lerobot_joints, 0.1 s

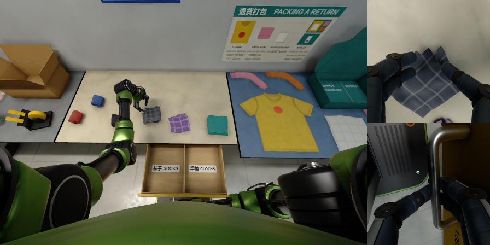R joints -97 -22 99 20 -75 92, 69 -5 708, 35 0 -94, 94 0 35, 0, tips 0 1 142, 12 8 147, -12 8 147. L joints 9 23 73 27 -70 131, 648 271 856, -5 3 -100, 80 -59 -6, 32, tips 0 25 145, 12 -24 147, -12 -24 146. Torso joints 678. Base. Head 0 62. Camera 102 1 1664, 46 0 -89, 0 -100 0
{"right_j1.pos": -97.0, "right_j2.pos": -22.2, "right_j3.pos": 98.7, "right_j4.pos": 19.9, "right_j5.pos": -75.0, "right_j6.pos": 92.2, "right_grip.pos": 0, "right_thumb_x.pos": 0.0, "right_thumb_y.pos": 1.0, "right_thumb_z.pos": 141.9, "right_index_x.pos": 11.5, "right_index_y.pos": 8.1, "right_index_z.pos": 147.3, "right_middle_x.pos": -11.5, "right_middle_y.pos": 8.4, "right_middle_z.pos": 147.1, "left_j1.pos": 9.2, "left_j2.pos": 22.8, "left_j3.pos": 73.1, "left_j4.pos": 26.9, "left_j5.pos": -70.4, "left_j6.pos": 131.2, "left_grip.pos": 25, "left_thumb_x.pos": 0.0, "left_thumb_y.pos": 25.2, "left_thumb_z.pos": 145.3, "left_index_x.pos": 11.5, "left_index_y.pos": -23.7, "left_index_z.pos": 146.6, "left_middle_x.pos": -11.5, "left_middle_y.pos": -24.2, "left_middle_z.pos": 146.4, "t1.pos": 678.0, "forward.pos": 0.0, "left.pos": 0.0, "turn_left.pos": 0.0, "pan.pos": 0.0, "tilt.pos": 62.1}

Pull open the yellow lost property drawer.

{"right_j1.pos": -96.8, "right_j2.pos": -22.1, "right_j3.pos": 98.7, "right_j4.pos": 19.4, "right_j5.pos": -75.1, "right_j6.pos": 92.2, "right_grip.pos": 0, "right_thumb_x.pos": 0.0, "right_thumb_y.pos": 12.7, "right_thumb_z.pos": 134.2, "right_index_x.pos": 11.5, "right_index_y.pos": -10.8, "right_index_z.pos": 138.5, "right_middle_x.pos": -11.5, "right_middle_y.pos": -9.3, "right_middle_z.pos": 138.9, "left_j1.pos": 9.2, "left_j2.pos": 22.6, "left_j3.pos": 73.3, "left_j4.pos": 26.9, "left_j5.pos": -70.5, "left_j6.pos": 131.2, "left_grip.pos": 26, "left_thumb_x.pos": 0.0, "left_thumb_y.pos": 25.2, "left_thumb_z.pos": 145.2, "left_index_x.pos": 11.5, "left_index_y.pos": -23.8, "left_index_z.pos": 146.5, "left_middle_x.pos": -11.5, "left_middle_y.pos": -24.3, "left_middle_z.pos": 146.4, "t1.pos": 678.5, "forward.pos": -0.1, "left.pos": 0.0, "turn_left.pos": 0.0, "pan.pos": 0.2, "tilt.pos": 62.1}
